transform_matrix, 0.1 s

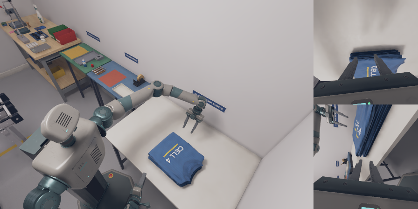R 366 120 89, -8 92 -39, 4 -39 -92, 28. L 561 562 147, -17 -35 -92, 94 -34 -4, 64. Base. Camera 586 -242 1276, -23 63 -74, 94 34 0
right matrix: 0.996 0.043 -0.082 0.366 0.092 -0.390 0.916 0.120 0.007 -0.920 -0.393 0.089; gripper: 0.028
left matrix: 0.300 0.939 -0.167 0.561 0.872 -0.341 -0.351 0.562 -0.387 -0.040 -0.921 0.147; gripper: 0.064
base: 0.000 0.000 0.000

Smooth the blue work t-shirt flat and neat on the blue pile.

right matrix: 0.996 0.043 -0.082 0.366 0.092 -0.390 0.916 0.120 0.008 -0.920 -0.392 0.089
left matrix: 0.139 0.970 -0.198 0.558 0.884 -0.211 -0.417 0.559 -0.446 -0.117 -0.887 0.147; gripper: 0.061
